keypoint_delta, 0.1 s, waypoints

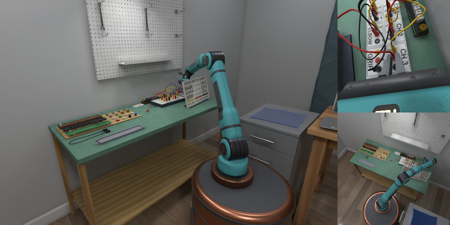R 93 428 1786, -47 74 -49, -72 0 69, 10. Base. Camera 1252, -1 34 94, 100 2 0

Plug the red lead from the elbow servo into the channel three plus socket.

R500499499496501504502501498 B501500500
